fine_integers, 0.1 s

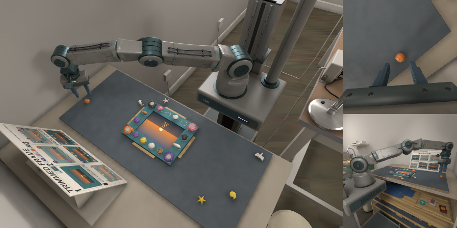R 525 -547 76, 0 0 -100, 77 -64 0, 45. Base. Camera 817 228 864, -45 -37 -82, -59 81 -4
52518,-54714,7594,28379,13379,21,4475,0,0,0

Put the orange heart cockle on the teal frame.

52532,-54731,7615,28376,13349,31,4475,2,6,-2
